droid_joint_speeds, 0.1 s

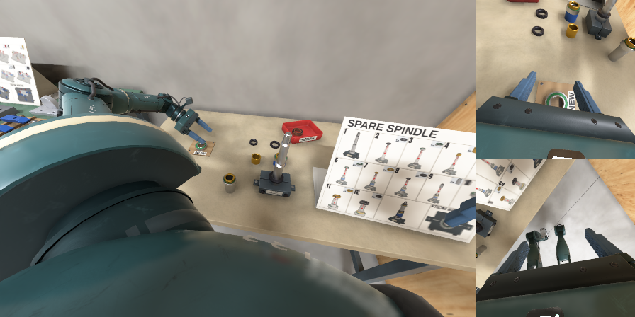R joints 110 44 -89 113 -70 98 -109, 387 -155 275, 0 0 -100, 0 -100 0, 110. L joints 60 88 -92 59 -18 74 -115, 374 565 69, 41 -66 -62, -85 -52 -1, 74. Torso joints 336. Base. Head 46 46. Camera 85 58 505, 48 50 -72, 72 -69 0

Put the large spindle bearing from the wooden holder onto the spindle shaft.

[0.00, 0.01, 0.00, 0.00, 0.00, 0.00, 0.00, 0.00, -0.08, -0.08, -0.02, -0.32, -0.04, 0.35, -0.27, 0.33, 0.000, 0.000, 0.000, 0.00, 0.00, 0.00]
